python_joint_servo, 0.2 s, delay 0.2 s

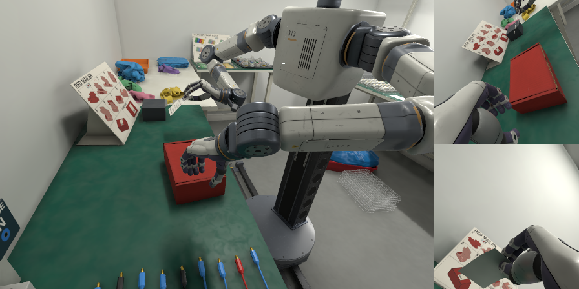R joints 39 60 -103 132 -67 -110 102, 421 -283 174, 83 -37 -41, 41 -8 91, 0, tips 15 43 124, 22 53 125, 4 54 125, -12 48 121, -28 51 109. L joints 78 53 -88 89 118 -50 -61, 572 191 153, 9 -11 -99, -17 98 -13, 36, tips 15 -21 124, 21 -72 125, 4 -73 126, -13 -73 122, -27 -75 109. Torso joints 731. Base. Camera 773 556 496, -45 -73 -52, -87 49 6
right.servo_j([0.686, 1.054, -1.804, 2.310, -1.173, -1.926, 1.775])
right.gripper.move(0.000)
right.move_thumb(0.015, 0.043, 0.124)
right.move_index(0.022, 0.053, 0.125)
right.move_middle(0.004, 0.054, 0.125)
right.move_ring(-0.012, 0.048, 0.121)
right.move_little(-0.028, 0.051, 0.109)
left.servo_j([1.355, 0.933, -1.544, 1.550, 2.067, -0.881, -1.062])
left.gripper.move(0.036)
left.move_thumb(0.015, -0.021, 0.124)
left.move_index(0.021, -0.072, 0.125)
left.move_middle(0.004, -0.073, 0.126)
left.move_ring(-0.013, -0.073, 0.122)
left.move_little(-0.027, -0.075, 0.109)
torso.move(0.731)
base.move(0.000, 0.000, 0.000)

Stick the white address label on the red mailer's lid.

right.servo_j([0.435, 0.703, -1.505, 2.161, -1.354, -1.795, 1.496])
right.move_thumb(0.016, 0.052, 0.120)
right.move_index(0.020, 0.047, 0.122)
right.move_middle(0.004, 0.050, 0.123)
left.move_thumb(0.015, -0.022, 0.124)
left.move_index(0.021, -0.072, 0.126)
